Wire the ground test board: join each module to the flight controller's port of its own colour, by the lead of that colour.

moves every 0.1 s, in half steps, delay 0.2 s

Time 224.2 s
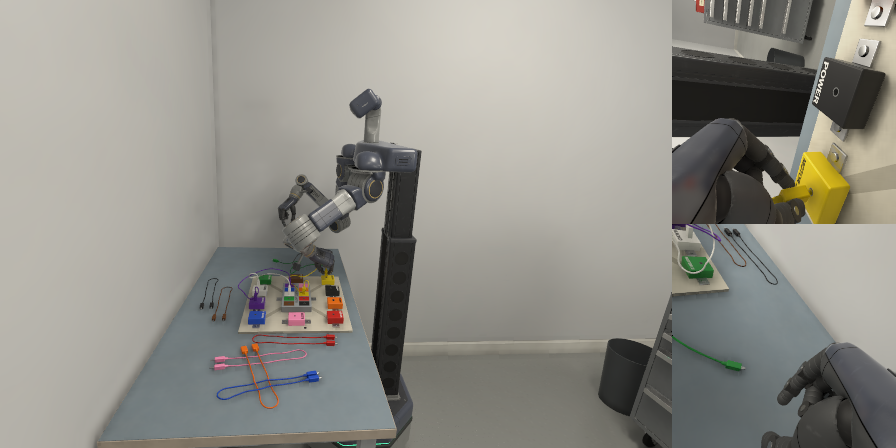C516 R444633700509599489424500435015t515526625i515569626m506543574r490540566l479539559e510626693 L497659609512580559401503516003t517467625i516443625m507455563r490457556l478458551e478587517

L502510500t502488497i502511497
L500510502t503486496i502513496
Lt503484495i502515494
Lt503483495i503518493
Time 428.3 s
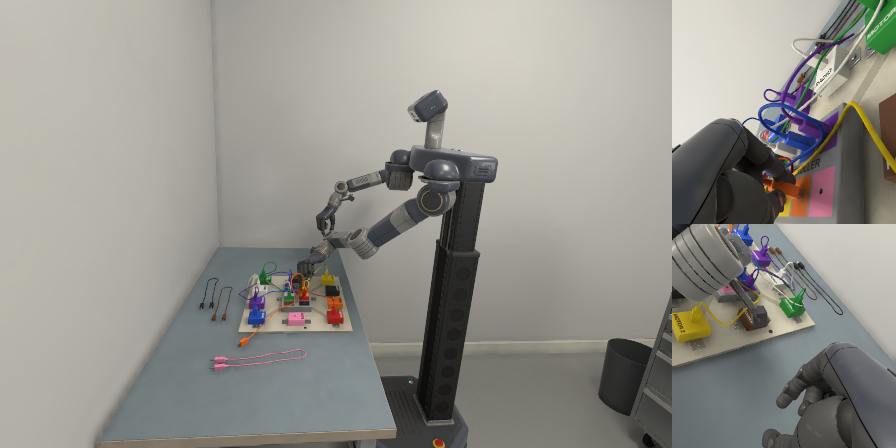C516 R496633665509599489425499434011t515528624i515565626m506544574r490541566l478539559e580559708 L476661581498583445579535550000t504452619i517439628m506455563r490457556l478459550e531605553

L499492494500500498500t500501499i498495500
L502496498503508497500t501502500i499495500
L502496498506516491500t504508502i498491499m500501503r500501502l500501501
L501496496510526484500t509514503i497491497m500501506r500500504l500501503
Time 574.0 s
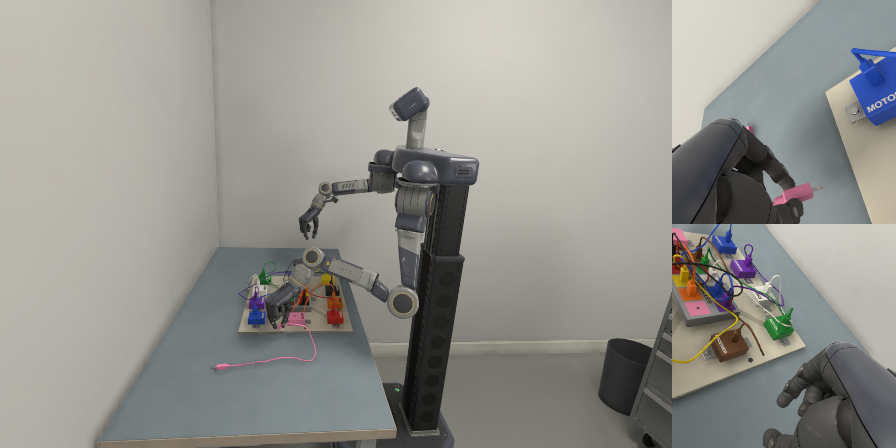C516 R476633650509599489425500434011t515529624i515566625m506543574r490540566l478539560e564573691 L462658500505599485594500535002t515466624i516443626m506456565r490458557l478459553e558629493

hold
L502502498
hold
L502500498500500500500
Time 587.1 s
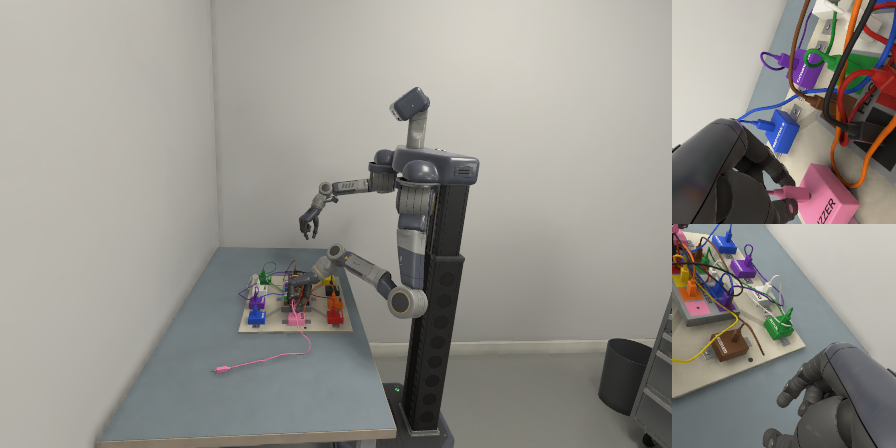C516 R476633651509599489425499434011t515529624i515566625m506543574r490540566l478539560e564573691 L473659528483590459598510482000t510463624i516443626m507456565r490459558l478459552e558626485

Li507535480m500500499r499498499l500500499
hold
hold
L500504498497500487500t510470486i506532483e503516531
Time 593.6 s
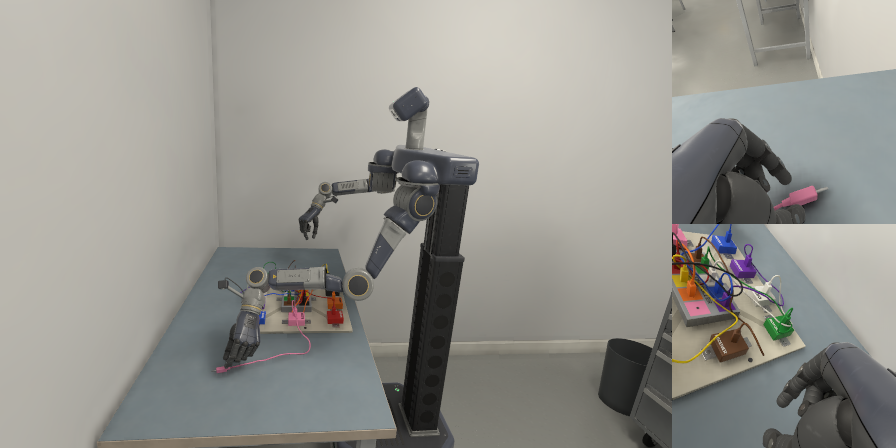C516 R476633650509599489425500434011t515529624i515566625m506543574r490540566l478539560e564573691 L432667464457588482463500593011t515471624i515435625m506456574r490460566l478461560e523619498

hold
hold
hold
Lt500495500i501505500
hold
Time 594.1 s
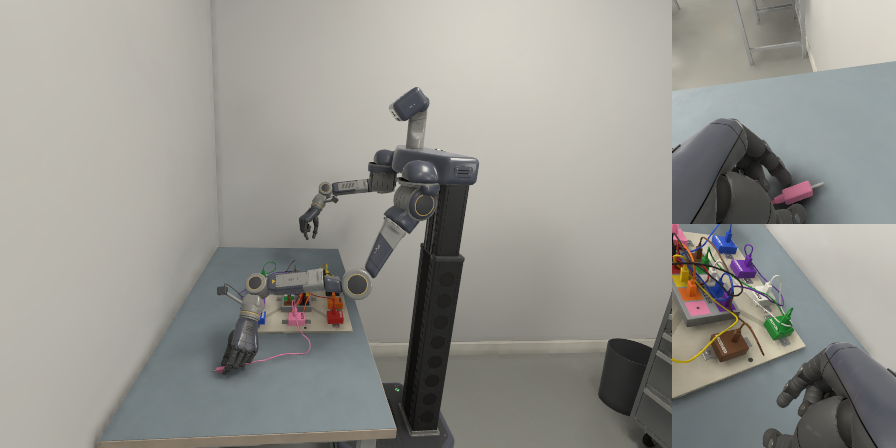C516 R476633651509599489425499434011t515529624i515566625m506543574r490540566l478539560e564573691 L431671464456588483464500593011t515471624i515435625m506456574r490460566l478461560e522618498

L502502498t500495500i501505500
Lt499495500i500505500
Lt499495500i500505500
Lt499494500
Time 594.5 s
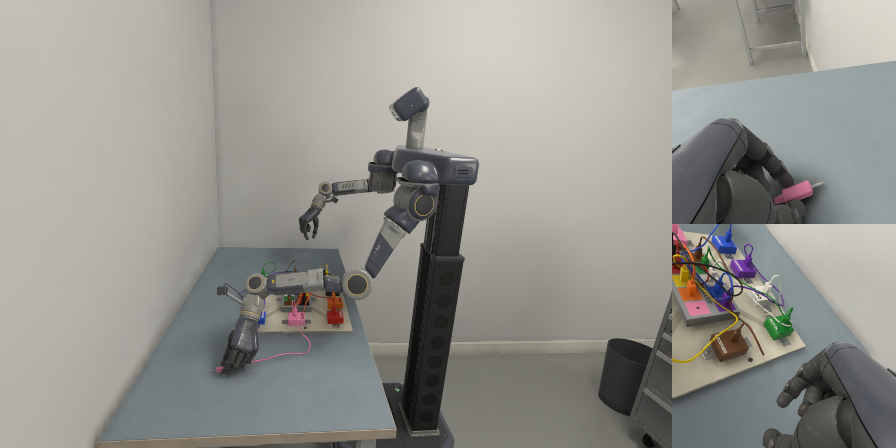C516 R476633651509599489425499434011t515529624i515566625m506543574r490540566l478539560e564573691 L431671464456588483464500593004t516467625i516440626m506456574r490460566l478461560e522618498

Lt500495498i501504498
Lt500490496i502510496m500500498r500500498l501500498
Lt501485494i503515494m500500497r500500497
Ll501500497
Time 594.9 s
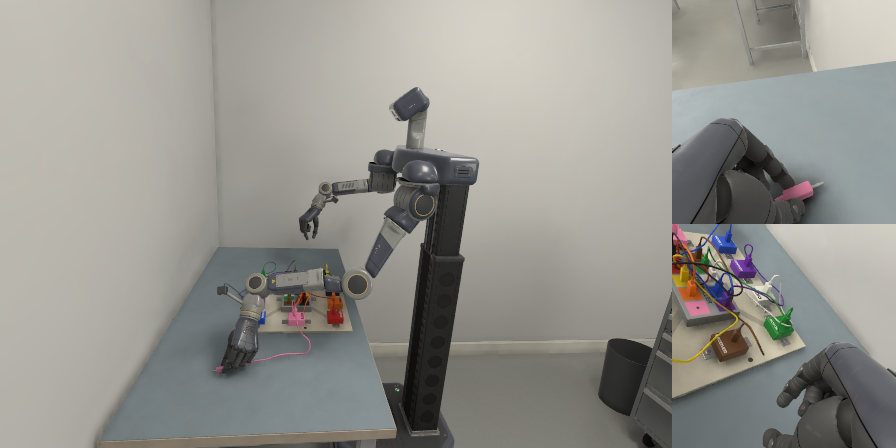C516 R476633651509599489425499434011t515529624i515566625m506543574r490540566l478539560e564573691 L431671464456588483464500593002t516466625i516442626m506456574r490460566l478461560e522618498

L502496498500502500500t500485495m500500497r500500497
L505480503501508496500m500500497r500500497l501500497
L506464510502518492500t500489496i501511496m500500497
L510462519503532486500t501493498i500507498m500500497r500500497l500500498
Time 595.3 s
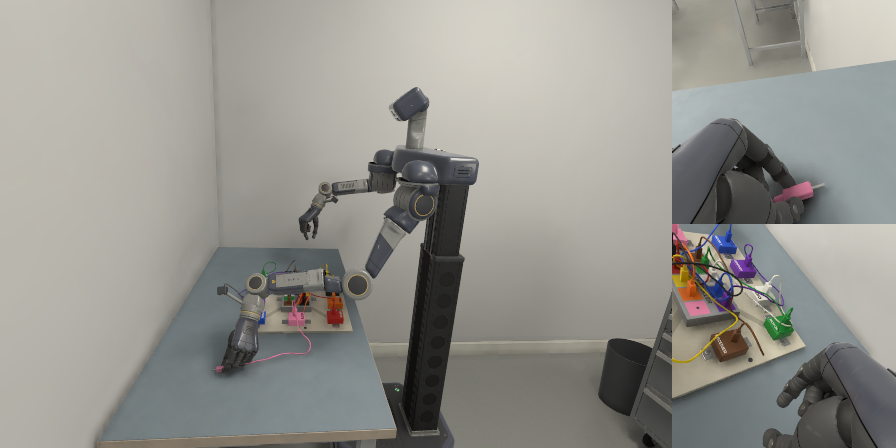C516 R476633650509599489425500434011t515529624i515566625m506543574r490540566l478539560e564573691 L432670464457589484466500594000t515465624i517443625m506456570r490460562l479461557e522618498

L512466529504546482500t501494498i500506498m500500497l500500498
L515472534502552480500m500500497r500499498l500499498
L515478534501554478500
L513484536499554477500r500498499l500499499e519506488
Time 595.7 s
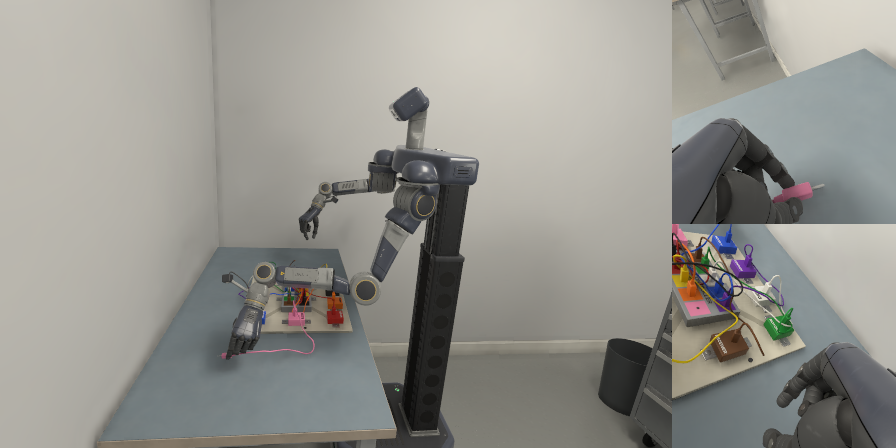C516 R476633650509599489425500434011t515529624i515566625m506543574r490540566l478539560e564573691 L434662470464593497493500600001t515465624i516442626m506456567r490460559l479460554e528621496

L512488538495554476500e515504487
L514490538493556478500e512504490
L514490540492556480500
L514492540490554481500
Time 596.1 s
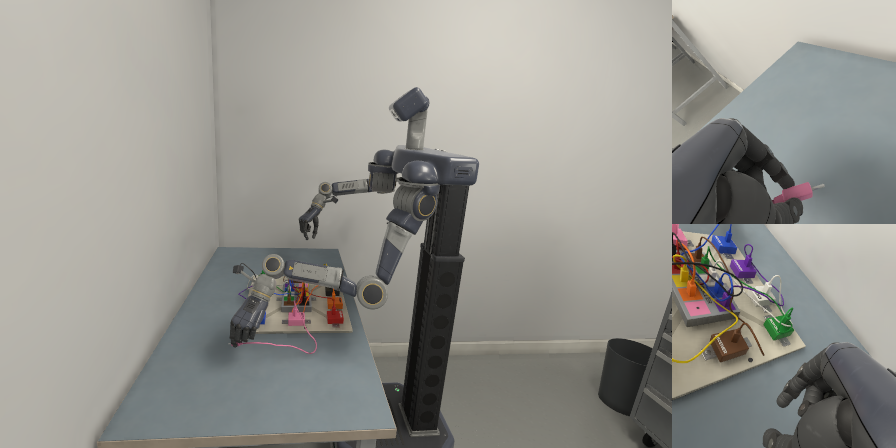C516 R476633650509599489425500434011t515529624i515566625m506543574r490540566l478539560e564573691 L437660478480598505529501596001t515465624i516443625m506456565r490458558l478459553e533623494

L516496540486554480500
L515498542484554482500
L515498542483554484500
L515500542483556486500
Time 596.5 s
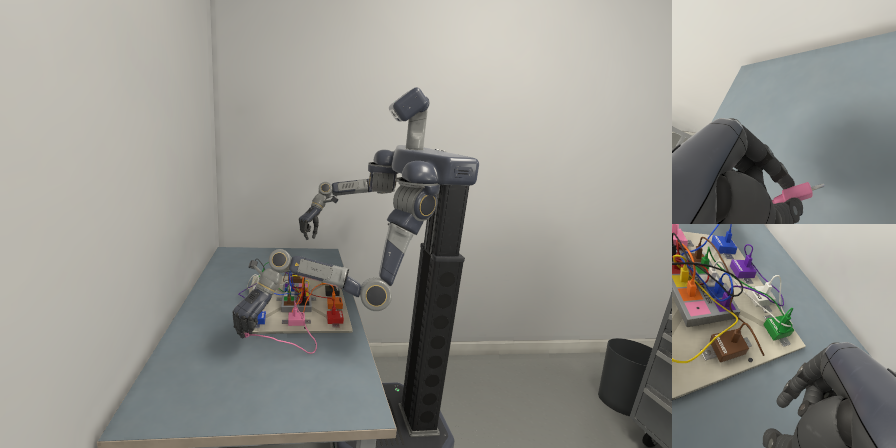C516 R476633650509599489425500434011t515529624i515566625m506543574r490540566l478539560e564573691 L441658488499600500570500572001t515465624i516443625m506456565r490458558l478459552e536624494

L518500541482554490500
L518502541481552492500
L518504539481550494500e519504498
L515506532484540497500
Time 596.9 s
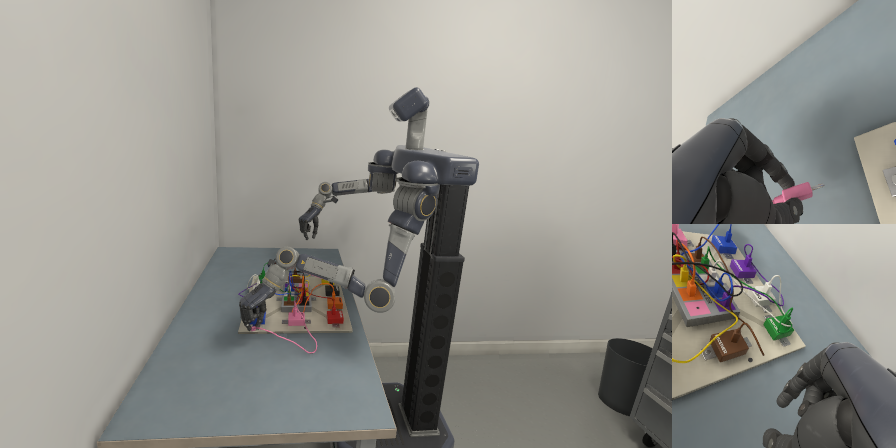C516 R476633651509599489425500434011t515529624i515566625m506543574r490540566l478539560e564573691 L444658497506599485593500537001t515465624i516443625m506456565r490458558l478459552e539626494

L510508521490526498500
L505504507494514499500
L504500501t502493498
L502500498
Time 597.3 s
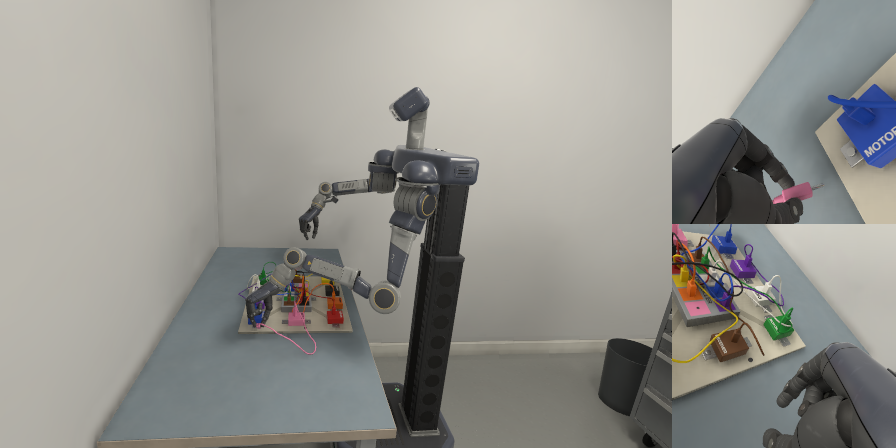C516 R476633651509599489425499434011t515529624i515566625m506543574r490540566l478539560e564573691 L446660503503596473599500511001t515465624i516443625m506456565r490458558l478459552e543627494

hold
hold
L502510500
L502522502
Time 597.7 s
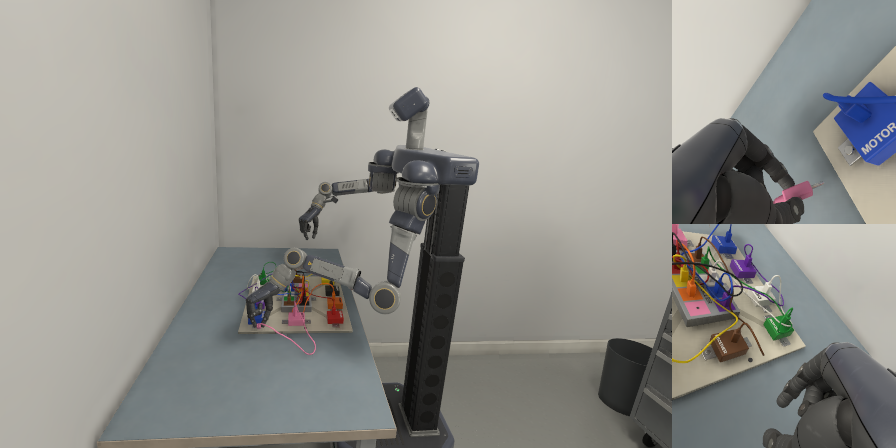C516 R476633651509599489425500434011t515529624i515566625m506543574r490540566l478539560e564573691 L446660503503596472599500510001t516465624i516443625m506456565r490458558l478459552e544627494

L502528502
L502524502
L501510506
L499498512496500499500
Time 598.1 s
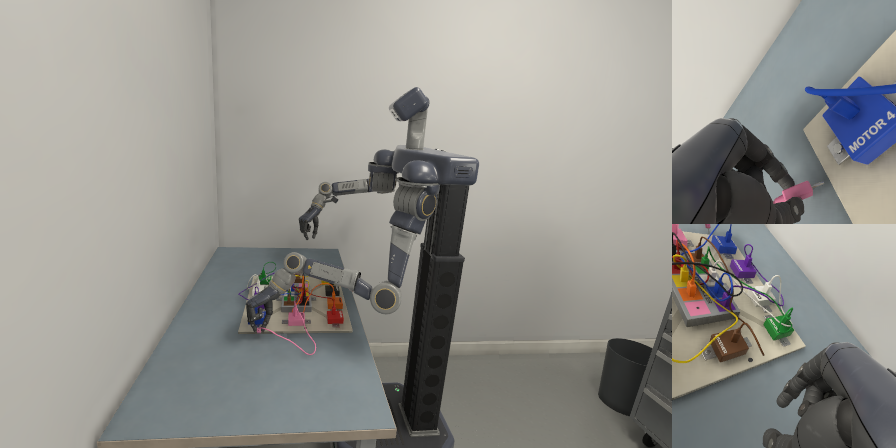C516 R476633651509599489425500434011t515529624i515566625m506543574r490540566l478539560e564573691 L446664503503596472599500510001t516465624i516443625m506456565r490458558l478459552e544627495

L499492514492500500500
L500492516492500500500
L500492516492500500500
L500494516492500498500
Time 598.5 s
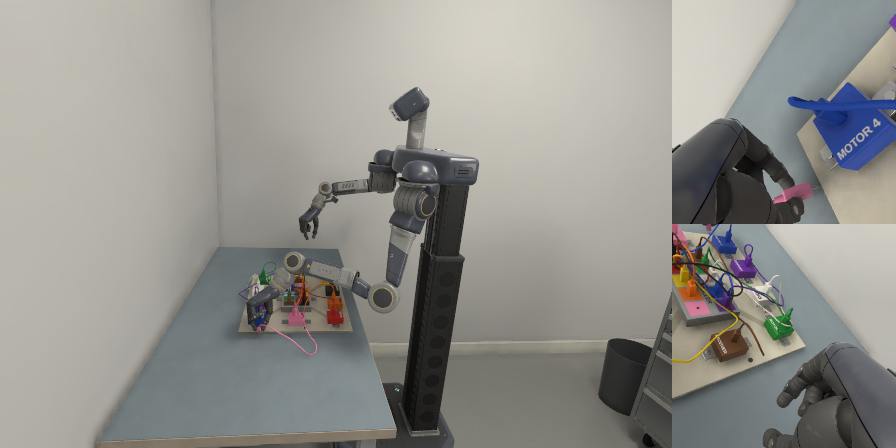C516 R476633650509599489425500434011t515529624i515566625m506543574r490540566l478539560e564573691 L446664506503595469599500510001t516465624i516442625m506456565r490458558l478459552e543627496

L500496516490500498500
L499498514492500500500
L500498508496500501500t500494499i501507498
hold
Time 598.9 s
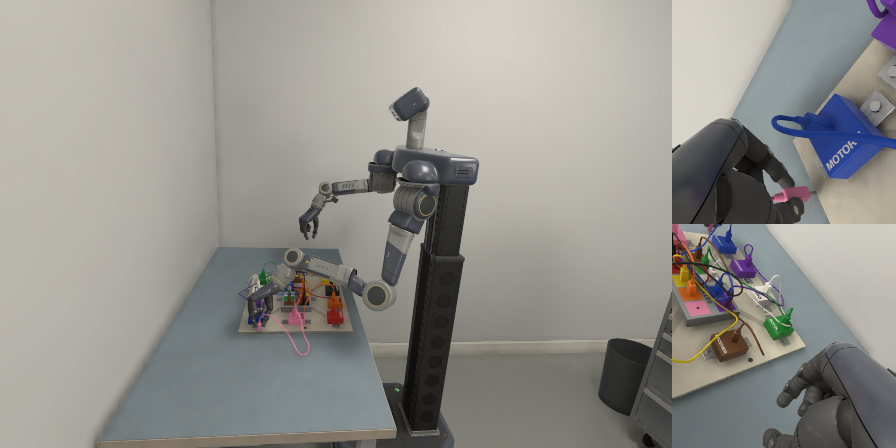C516 R476633651509599489425500434011t515529624i515566625m506543574r490540566l478539560e564573691 L446663510504592462599500510001t516465624i516443625m506456565r490458558l478459552e540626496

hold
hold
hold
hold
